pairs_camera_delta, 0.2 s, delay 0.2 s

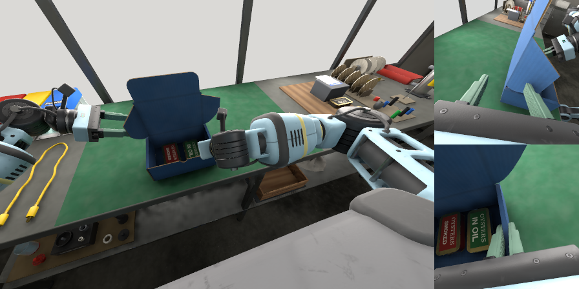R -16 1 502, -21 -3 98, 95 -23 20, 9. L -281 -61 461, 82 0 57, 41 69 -59, 68. Base. Camera 1222, 0 -66 -75

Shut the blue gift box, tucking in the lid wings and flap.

R: position x=-1 y=-1 z=+0 rotation rx=+0.0 ry=+0.5 rz=+0.2 grip=-9 | L: position x=+50 y=-23 z=-2 rotation rx=+0.1 ry=+4.4 rz=+4.6 grip=-7 | base forward=+0 left=+0 turn_left=+0.0
